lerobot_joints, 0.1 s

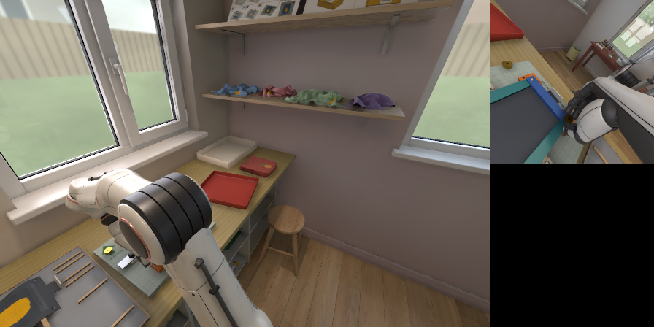R joints -13 23 92 -57 125 115, 512 37 865, -1 1 -100, -80 -59 0, 18, tips 22 46 177, 34 87 178, 9 84 178, -14 57 93, -30 56 84. Torso joints 359. Base. Camera 9 95 1452, 64 -59 -49, -68 -73 0
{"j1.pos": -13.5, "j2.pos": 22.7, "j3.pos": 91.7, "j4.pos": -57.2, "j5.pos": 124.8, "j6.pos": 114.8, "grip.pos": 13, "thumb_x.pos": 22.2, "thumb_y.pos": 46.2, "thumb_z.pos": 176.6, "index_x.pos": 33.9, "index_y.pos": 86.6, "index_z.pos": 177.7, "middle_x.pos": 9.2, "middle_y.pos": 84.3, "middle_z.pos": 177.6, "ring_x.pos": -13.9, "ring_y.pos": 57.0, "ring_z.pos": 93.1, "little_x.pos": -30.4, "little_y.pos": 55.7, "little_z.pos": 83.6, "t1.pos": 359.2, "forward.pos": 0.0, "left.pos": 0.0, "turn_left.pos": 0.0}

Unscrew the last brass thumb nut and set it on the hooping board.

{"j1.pos": -18.8, "j2.pos": 15.9, "j3.pos": 101.2, "j4.pos": -61.3, "j5.pos": 110.8, "j6.pos": 104.9, "grip.pos": 1, "thumb_x.pos": 22.7, "thumb_y.pos": 64.0, "thumb_z.pos": 171.8, "index_x.pos": 31.9, "index_y.pos": 78.6, "index_z.pos": 174.7, "middle_x.pos": 8.2, "middle_y.pos": 78.3, "middle_z.pos": 174.6, "ring_x.pos": -13.9, "ring_y.pos": 56.8, "ring_z.pos": 89.7, "little_x.pos": -29.6, "little_y.pos": 56.4, "little_z.pos": 80.3, "t1.pos": 359.2, "forward.pos": -0.1, "left.pos": 0.1, "turn_left.pos": 0.0}
